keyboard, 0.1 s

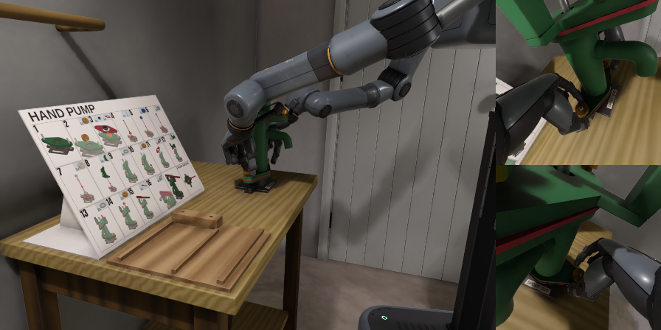R 54 268 1071, -3 97 -25, -93 6 37, 23, tips 17 20 123, 26 75 124, 6 43 70, -13 42 61. L 2 266 944, 23 97 6, 47 -6 -88, 21, tips 17 -20 124, 26 -72 125, 6 -44 74, -13 -40 66. Base. Camera 326, 0 26 97, 100 -1 0

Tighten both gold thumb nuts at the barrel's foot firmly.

R> r1 index 0 -1 0 middle 0 0 2 ring 0 0 2 L> r5 s1
